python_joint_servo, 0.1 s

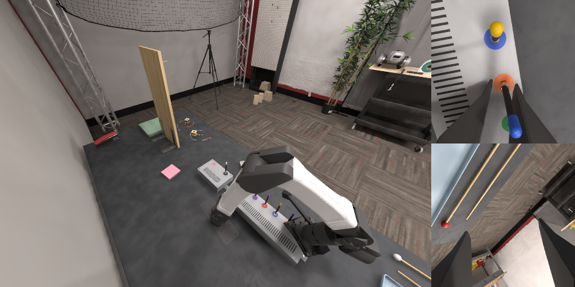R joints -9 -27 125 35 81 30, 363 -298 176, 74 4 -67, 37 81 46, 75. L joints 58 17 103 71 103 -44, 253 113 62, 8 29 -96, 97 -25 1, 24. Camera -112 70 656, 44 63 -64, 82 -57 0
right.servo_j([-0.155, -0.475, 2.181, 0.612, 1.415, 0.528])
right.gripper.move(0.075)
left.servo_j([1.020, 0.300, 1.806, 1.245, 1.789, -0.775])
left.gripper.move(0.024)

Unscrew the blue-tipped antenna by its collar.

left.servo_j([1.085, 0.175, 1.962, 1.140, 1.843, -1.100])
left.gripper.move(0.023)
